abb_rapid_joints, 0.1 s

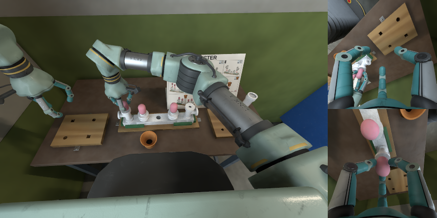R joints 85 -13 -84 68 -136 116 90, 469 168 165, 0 0 -100, -67 74 0, 31, tips 0 -24 146, 21 12 146, -20 12 147. L joints 97 70 -82 117 -127 127 86, 400 371 254, 0 0 -100, 11 99 0, 63, tips 0 40 146, 34 -19 146, -34 -20 146. Torso joints 435. Base. Head -3 53. Camera 100 0 612, 60 -3 -80, -5 -100 0
T_ROB_R: MoveAbsJ [85.3,-13.3,-84.1,67.6,-135.8,116.0,89.7], vmax, fine, tool0;
T_ROB_R: g_MoveTo 31.5;
T_ROB_R: Set_thumb [0.0,-23.7,146.2];
T_ROB_R: Set_index [20.9,11.9,146.5];
T_ROB_R: Set_middle [-20.4,11.6,146.5];
T_ROB_L: MoveAbsJ [96.7,70.0,-81.9,116.9,-126.7,127.1,86.3], vmax, fine, tool0;
T_ROB_L: g_MoveTo 62.8;
T_ROB_L: Set_thumb [0.0,39.5,146.3];
T_ROB_L: Set_index [34.0,-19.4,146.1];
T_ROB_L: Set_middle [-34.3,-19.6,146.2];
Set_torso [435.2];
Set_base [0.0,0.0,0.0];
Set_head [-2.6,52.9];

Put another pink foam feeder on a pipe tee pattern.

T_ROB_R: MoveAbsJ [85.3,-13.3,-84.1,67.7,-135.8,116.0,89.7], vmax, fine, tool0;
T_ROB_R: g_MoveTo 38.5;
T_ROB_R: Set_thumb [0.0,-27.7,146.2];
T_ROB_R: Set_index [24.9,13.9,146.5];
T_ROB_R: Set_middle [-24.4,13.6,146.5];
T_ROB_L: g_MoveTo 62.5;
T_ROB_L: Set_thumb [0.0,39.6,146.3];
T_ROB_L: Set_index [34.0,-19.2,146.0];
T_ROB_L: Set_middle [-33.7,-19.1,146.1];
